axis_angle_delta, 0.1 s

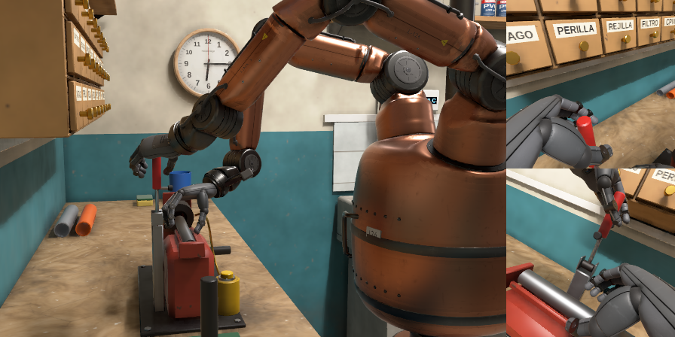R 563 -69 1037, 26 51 -82, 94 5 33, 44, tips 13 10 104, 17 67 105, 3 67 106, -11 68 102. L 621 -54 1160, 2 -69 -73, -97 17 -18, 32, tips 13 -17 104, 18 -62 105, 4 -62 105, -10 -62 102. Camera 665 1046 1301, -22 -97 -13, -98 22 0

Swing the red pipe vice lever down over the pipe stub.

right position: -0.1 -0.3 0.3; gripper: 4.4; thumb: 0.0 0.0 0.0; index: 0.0 0.0 0.0; middle: 0.0 -0.1 0.0; ring: 0.0 0.0 0.0
left position: 0.0 0.0 0.0; thumb: 0.0 -0.1 0.0; index: 0.0 0.1 -0.1; middle: 0.0 0.0 0.0; ring: 0.0 -0.1 0.0
